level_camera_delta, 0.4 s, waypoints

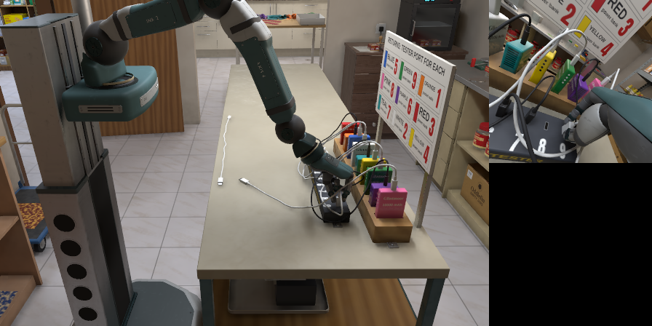R 248 581 935, 13 99 4, 92 -11 -38, 2, tips 6 35 124, 16 57 127, 6 46 62. Base. Camera 639, -1 45 89, 100 1 0

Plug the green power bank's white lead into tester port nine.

R500509502500500501498t511528489i506470486m500499501
